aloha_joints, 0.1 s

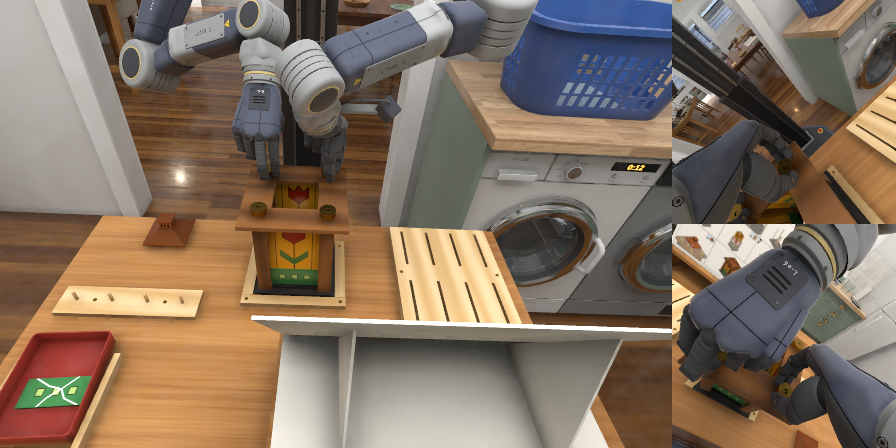R joints 42 27 -95 117 -4 -93 58, 392 -45 187, 0 1 -100, 100 -1 0, 13, tips 19 33 123, 23 57 123, 7 66 125, -10 43 56, -22 42 51. L joints 11 72 -94 66 103 -105 -132, 394 60 188, -1 0 -100, 98 -19 -1, 17, tips 18 -30 124, 23 -62 125, 6 -64 125, -10 -42 56, -22 -42 51. Torso joints 755. Base. Camera 973 45 577, -74 4 -67, 0 100 6
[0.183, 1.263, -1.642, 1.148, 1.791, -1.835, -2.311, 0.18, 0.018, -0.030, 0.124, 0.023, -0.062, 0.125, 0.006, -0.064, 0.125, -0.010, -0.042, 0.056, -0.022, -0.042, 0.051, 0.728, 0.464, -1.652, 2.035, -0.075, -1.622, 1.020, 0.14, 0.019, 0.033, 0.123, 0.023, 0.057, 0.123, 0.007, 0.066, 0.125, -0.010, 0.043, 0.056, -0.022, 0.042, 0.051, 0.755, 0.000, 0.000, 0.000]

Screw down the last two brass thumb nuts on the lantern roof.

[0.177, 1.263, -1.644, 1.149, 1.786, -1.832, -2.307, 0.02, 0.012, -0.048, 0.118, 0.022, -0.055, 0.122, 0.006, -0.054, 0.121, -0.011, -0.043, 0.056, -0.021, -0.041, 0.051, 0.735, 0.468, -1.654, 2.034, -0.077, -1.630, 1.015, 0.00, 0.018, 0.051, 0.117, 0.023, 0.054, 0.123, 0.006, 0.052, 0.119, -0.010, 0.043, 0.056, -0.021, 0.041, 0.051, 0.755, 0.000, 0.000, 0.000]
